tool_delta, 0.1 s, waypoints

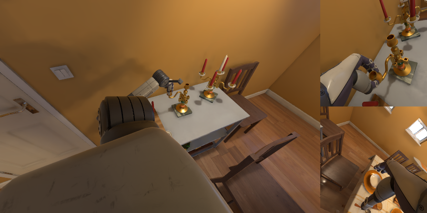R 557 280 -260, 0 100 0, 92 0 40, 96, tips 15 -12 123, 21 106 124, 4 106 125, -13 107 122, -28 104 102. L 70 558 603, 12 99 0, -27 3 -96, 19, tips 12 -29 123, 26 -61 125, 5 -65 125, -10 -43 56, -22 -42 51. Base. Head 66 50. Camera 1601, 0 77 64, 100 0 0

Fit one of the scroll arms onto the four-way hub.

R500500500 L500499507501501498486t506464484i494521492m501520491r501501500l501501500 B500500500 E500500
